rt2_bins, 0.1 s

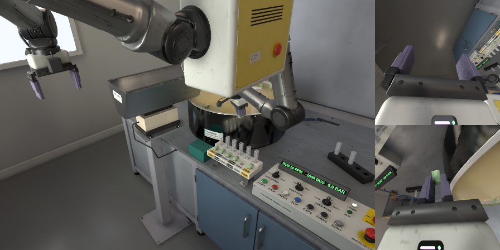R 216 -363 282, -12 -24 -96, 89 -46 0, 16. L 313 437 634, 0 0 -100, 0 -100 0, 94. Base. Camera -438 622 858, 65 -59 -48, -69 -72 -6

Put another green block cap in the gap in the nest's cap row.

0 116 146 124 112 135 137 227 128 128 128 128 128 128 0 128 128 128
